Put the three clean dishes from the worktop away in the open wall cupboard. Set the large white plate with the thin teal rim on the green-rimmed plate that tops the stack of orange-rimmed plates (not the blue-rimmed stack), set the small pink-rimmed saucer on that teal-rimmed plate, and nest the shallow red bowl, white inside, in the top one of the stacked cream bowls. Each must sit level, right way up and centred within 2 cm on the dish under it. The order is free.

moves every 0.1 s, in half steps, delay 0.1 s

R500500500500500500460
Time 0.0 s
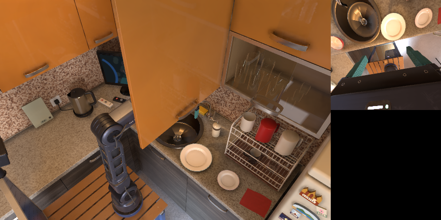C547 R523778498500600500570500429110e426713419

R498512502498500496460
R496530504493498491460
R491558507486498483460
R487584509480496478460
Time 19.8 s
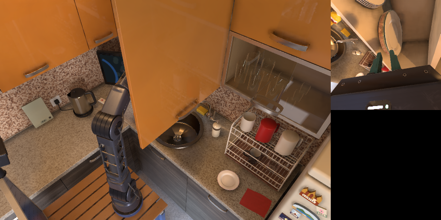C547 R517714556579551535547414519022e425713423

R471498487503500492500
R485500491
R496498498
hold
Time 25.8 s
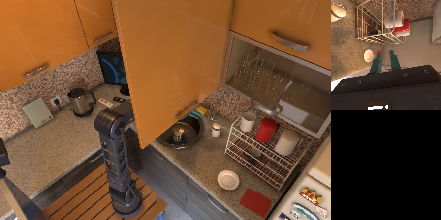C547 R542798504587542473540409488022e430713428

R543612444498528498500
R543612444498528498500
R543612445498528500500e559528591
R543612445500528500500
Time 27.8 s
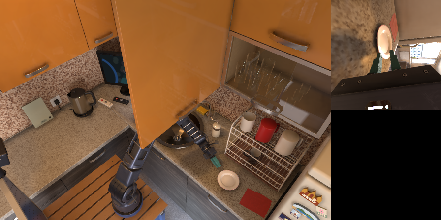C547 R575878463552539424522408468022e482749485

R505512491
R513524485
R518534476
R520534474
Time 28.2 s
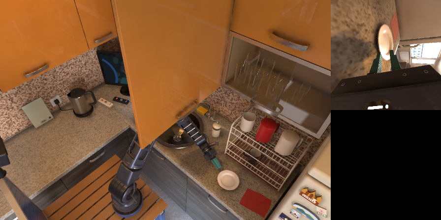C547 R577881461552539424522408468022e484750485

R519526472
R518516474
R516506476
R514502479
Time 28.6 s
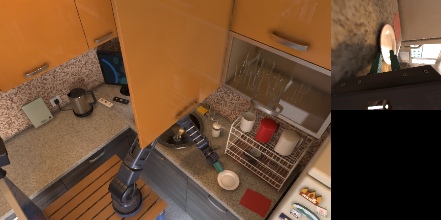C547 R580885456552539424522408468022e488754486

R511502485
hold
hold
hold
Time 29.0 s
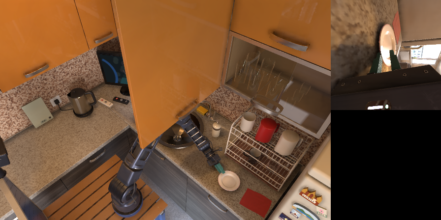C547 R582885454552539424522408468022e489754486

R498498500500500500478
hold
hold
R500500500
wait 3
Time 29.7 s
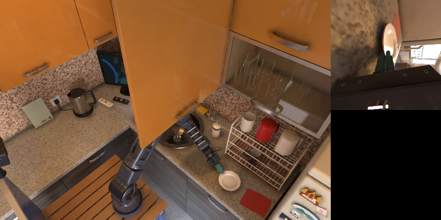C547 R581886454552539424522408468003e489754486

hold
R500476500
R500450502
R495420507498498498500
R487406513498492498500
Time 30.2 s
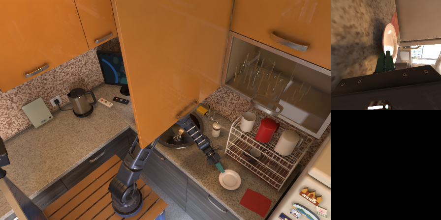C547 R582880454552539424522408468003e488752484

R471394527498484496500
R456392539498478498500
R441394552498472498500
R437400558498468498500
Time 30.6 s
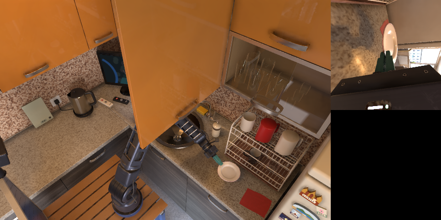C547 R576862459560538430525408471003e475739476

R434402563500464498500
R432404565500464500500
R430402563500464500500
R432404563498466500500
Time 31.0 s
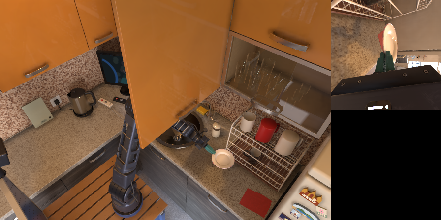C547 R564845470574538444530408477003e457726463

R432404563498466498500
R432404565500464498500
R430402563500464500500
R428402565500464500500
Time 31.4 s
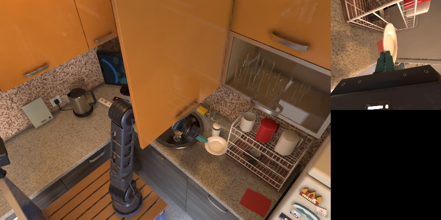C547 R551828482584538462534407484003e441717445

R428404565500466500500
R428404565500464498500
R430402565500464498500
R428402565500464498500
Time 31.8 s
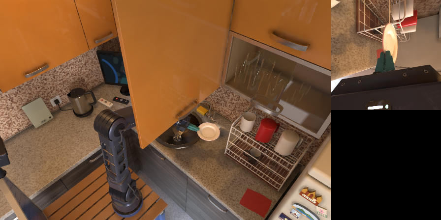C547 R538810493591538481537407493003e428713425

R428404565500464500500
R428404565500464500500
R428402565500464500500
R426402566502466498500
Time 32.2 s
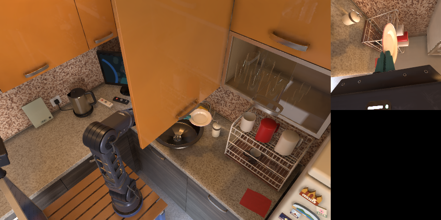C547 R525793505592538502538408501003e420713407

R424402566502464498500
R424404566500464498500
R424404564500464500500
R424404566500464500500
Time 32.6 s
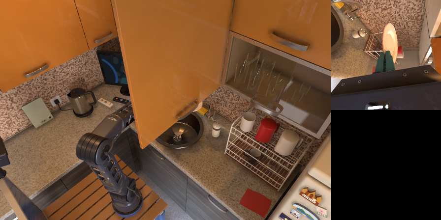C547 R511776517590538522537407509003e416714394

R428404561502466500500
R432412559502468498500
R444430546502474498500
R461452534500482498500
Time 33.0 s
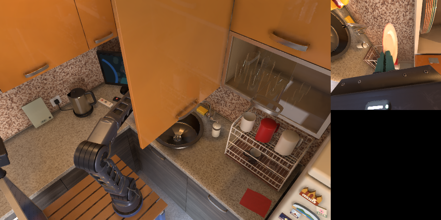C547 R498760527584538540534407516003e414716386

R480472518500490500500
R491484509
hold
hold
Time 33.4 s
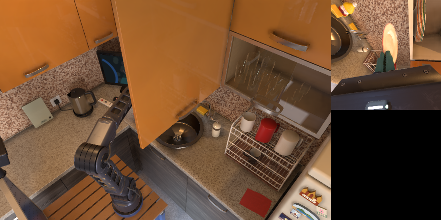C547 R494755531581538545533408518003e415716384

R500500500
hold
R500500500502498498500
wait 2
R500498500500500500500
